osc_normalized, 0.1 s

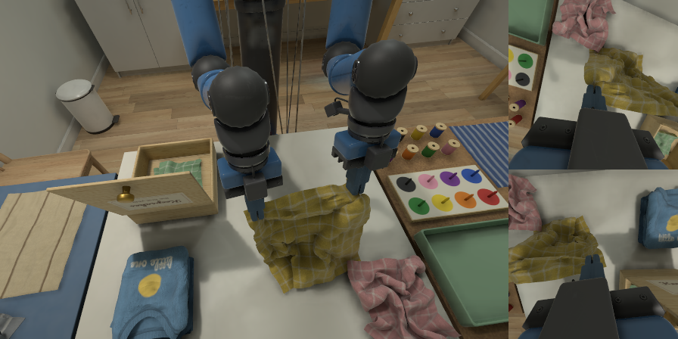R 630 -112 203, 25 4 -97, 14 -99 0, 2. L 603 91 202, 26 3 -97, 14 -99 0, 2. Base. Camera 824 -124 609, -58 4 -81, 12 99 -4

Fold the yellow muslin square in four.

[-0.001, -0.002, 0.059, 0.000, 0.000, 0.000, 0.89, 0.005, -0.004, 0.059, 0.000, 0.000, 0.000, 0.99, 0.000, 0.000, 0.000]
